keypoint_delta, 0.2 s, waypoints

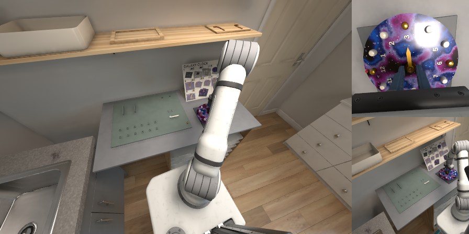R 271 646 605, 0 100 0, 26 0 -97, 24. Base. Head -21 50. Camera 705, 0 76 64, 100 0 0

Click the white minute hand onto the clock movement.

R488479499500500500500500500 B500500500
